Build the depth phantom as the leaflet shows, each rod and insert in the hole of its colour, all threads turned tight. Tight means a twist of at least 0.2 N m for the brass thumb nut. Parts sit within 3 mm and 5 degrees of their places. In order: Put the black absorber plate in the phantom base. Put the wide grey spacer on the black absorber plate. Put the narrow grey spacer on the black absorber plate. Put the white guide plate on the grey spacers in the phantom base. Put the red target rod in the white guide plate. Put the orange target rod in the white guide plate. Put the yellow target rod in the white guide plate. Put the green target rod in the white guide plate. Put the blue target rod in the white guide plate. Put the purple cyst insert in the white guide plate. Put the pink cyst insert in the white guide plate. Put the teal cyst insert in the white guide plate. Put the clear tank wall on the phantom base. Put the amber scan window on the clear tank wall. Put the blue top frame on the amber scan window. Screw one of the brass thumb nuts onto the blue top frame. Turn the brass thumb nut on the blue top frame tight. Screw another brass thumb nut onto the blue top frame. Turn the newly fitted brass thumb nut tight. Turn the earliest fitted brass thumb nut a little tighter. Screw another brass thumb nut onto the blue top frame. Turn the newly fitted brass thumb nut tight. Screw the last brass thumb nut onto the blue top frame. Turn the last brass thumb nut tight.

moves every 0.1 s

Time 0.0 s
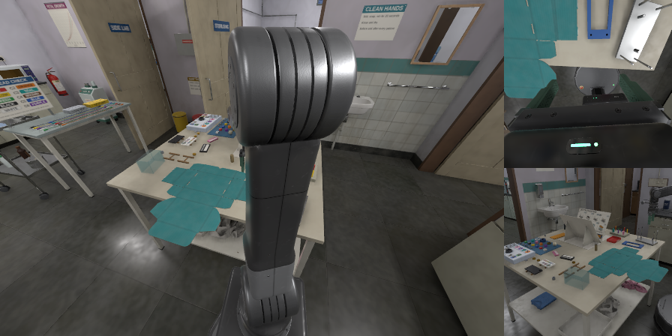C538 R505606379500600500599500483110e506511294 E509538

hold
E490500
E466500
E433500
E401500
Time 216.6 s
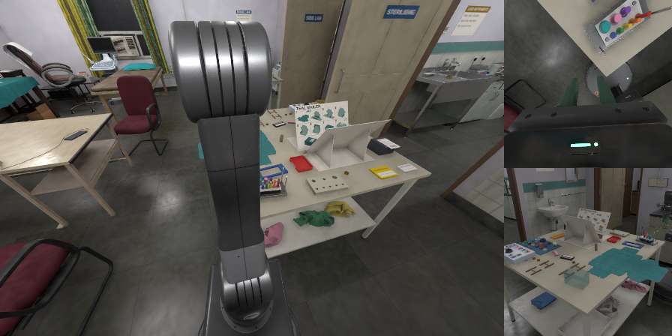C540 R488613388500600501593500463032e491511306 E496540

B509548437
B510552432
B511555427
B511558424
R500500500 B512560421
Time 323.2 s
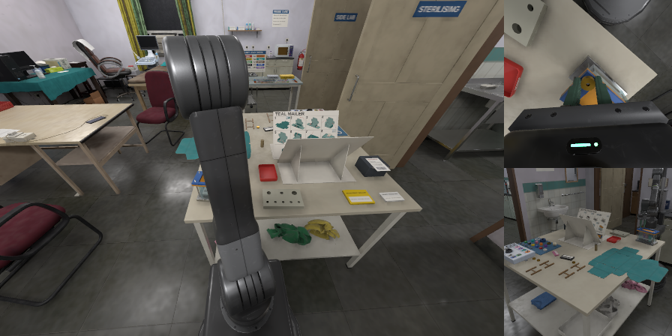C540 R475636384500600500426500432025e483515316 E496540

hold
R500500500500500500516
hold
hold
hold
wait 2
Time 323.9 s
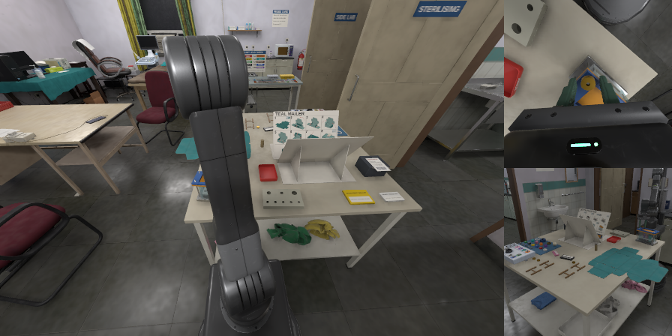C540 R475636384500600500426500432041e483515316 E496540

R500498499
R500491499
R501481499500499500500
R502466499500493500500
R503457500500486500500
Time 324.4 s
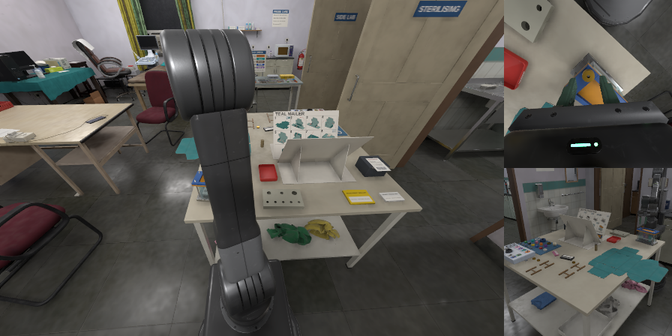C540 R475625384500600500431500427041e485513311 E496540

R505465501500474500500
R507479502500463500500
R508490502500458500500
R508495502500457500500
R508497502500456500500
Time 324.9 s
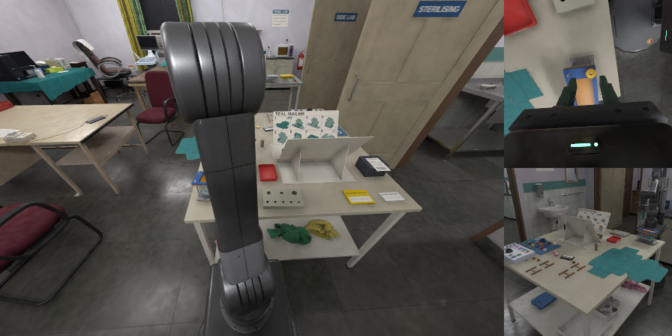C540 R478617385500600500486500401041e488512306 E496540

R508498502500456500500
R508497502500457499500
R508497502500457499500
R508497501500457500500
R508497501500457500500
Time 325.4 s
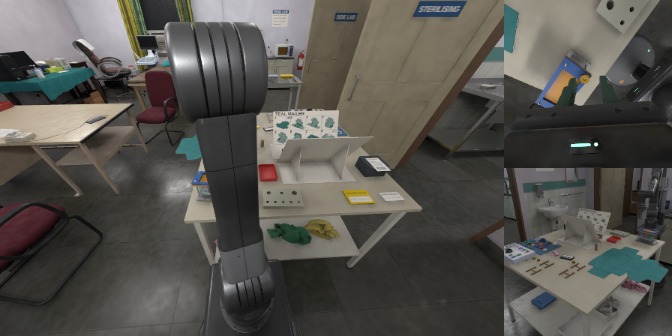C540 R483616387500600500568500426041e489512306 E496540

R508497502500457500500
R508497502500456500500
R508497502500456500500
R508497502500458500500
R507497501500461500500
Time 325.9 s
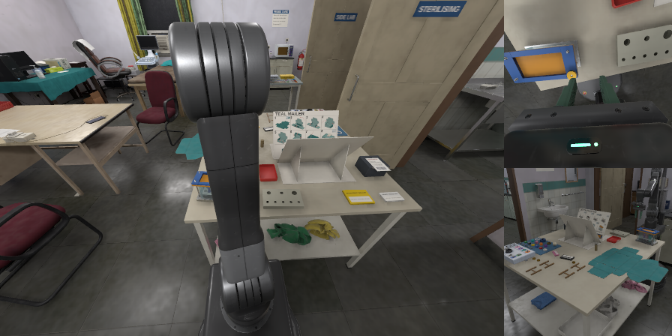C540 R487614388500600500600500497041e490512306 E496540

R506497501501466499500
R505498501501475499500
R503499500500485500500
R501499500500493500500
R500499500500498500500
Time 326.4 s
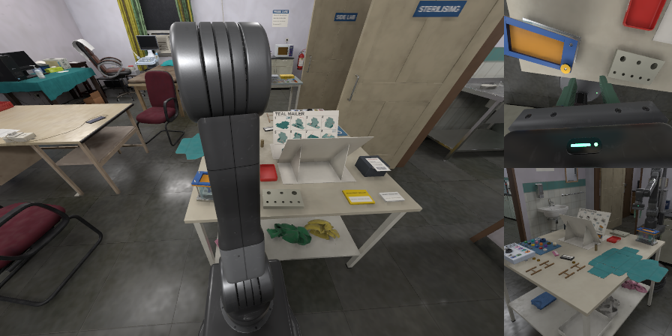C540 R488613388500600500596500530041e490512306 E496540

R500500499
hold
hold
hold
B500501499
B499505495
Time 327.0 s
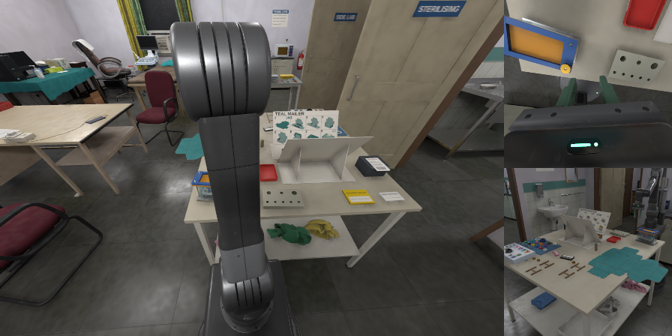C540 R488614388500600500596500529041e490512306 E496540

B497512488
B495519482
B494525476
B492530470
B491536464
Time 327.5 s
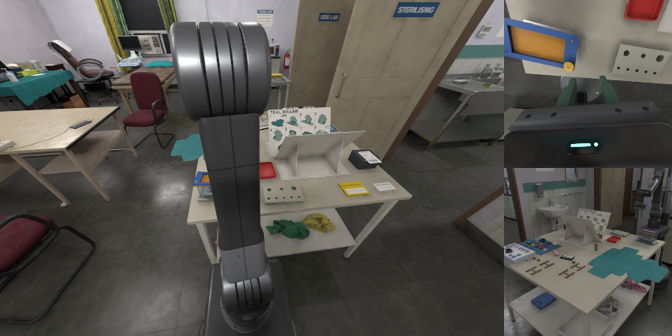C540 R488614388500600500596500529041e491512307 E496540

B490542459
B490547454
B489552449
B488556445
B487560442
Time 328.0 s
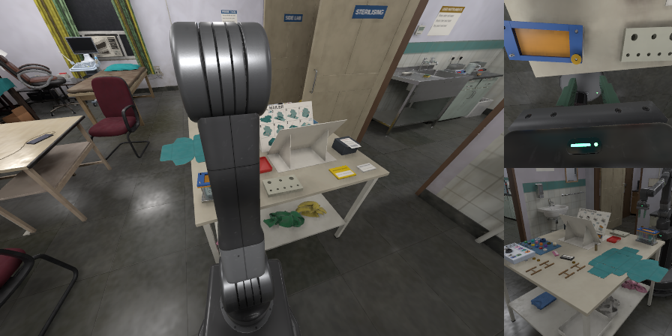C540 R488614388500600500596500529041e492512307 E496540

B486563438
B486566435
B486569432
B486571431
B486572430
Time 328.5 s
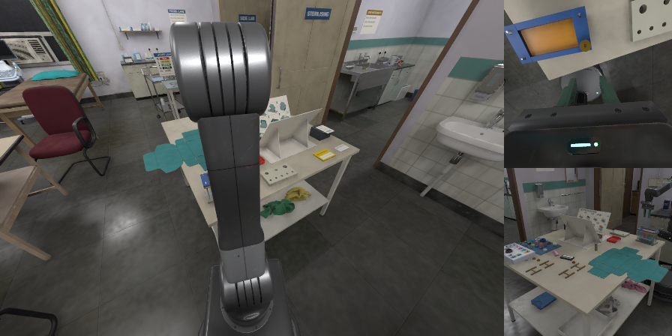C540 R488614388500600500596500529041e493512308 E496540

B485573429
B485573428
B485573429
B486572430
B486570431
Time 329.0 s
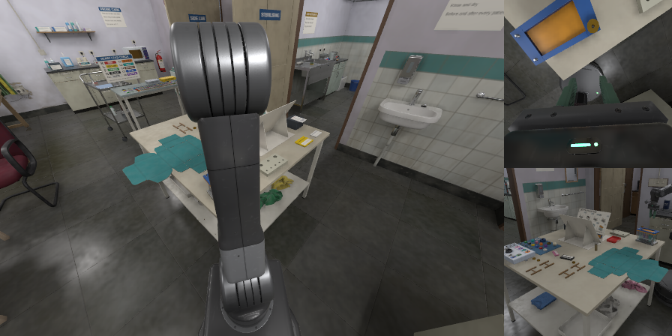C540 R489613388500600500596500529041e493512308 E496540

B486568433
B486565436
B487562439
B488558442
B488554446
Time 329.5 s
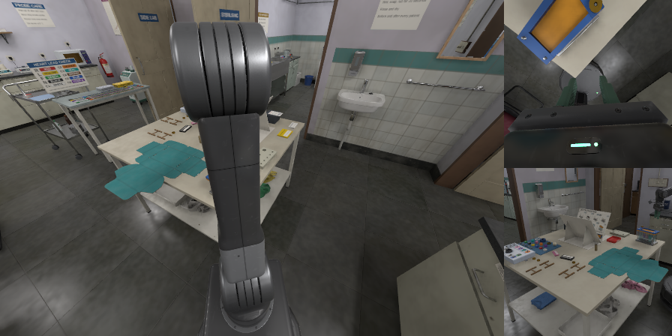C540 R489614388500600500596500529041e492512307 E496540

B489550451
B490545456
B491540461
B492534467
B493528472
